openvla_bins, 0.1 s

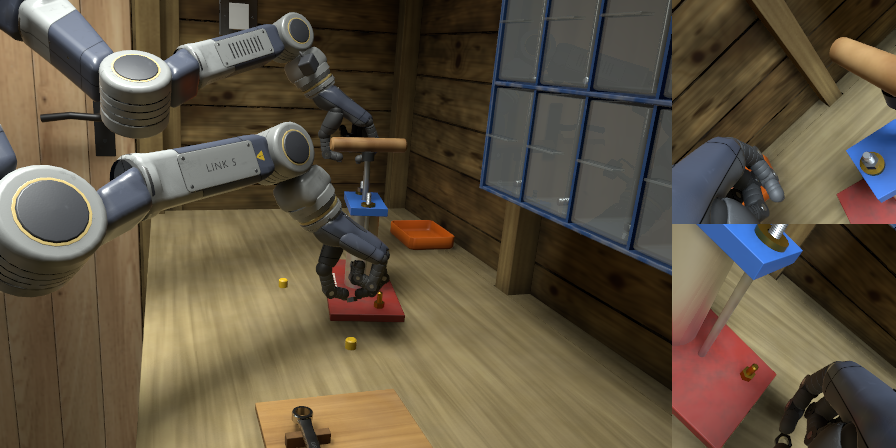R 24 108 832, -6 96 27, 97 -1 25, 2, tips 18 33 107, 19 57 108, 7 45 63, -10 43 56, -22 42 51. L 21 -105 1062, -6 96 27, -99 -2 -14, 10, tips 17 -29 106, 18 -65 108, 6 -43 75, -10 -40 66, -21 -39 59. Base. Camera 377, 5 -96 -27

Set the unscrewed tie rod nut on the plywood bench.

127 137 130 128 128 128 0 128 128 128 128 128 128 128 128 128 128 128 128 128 128 128 130 132 118 128 129 129 27 128 128 128 128 128 128 128 128 128 128 128 128 128 128 128 128 128 128
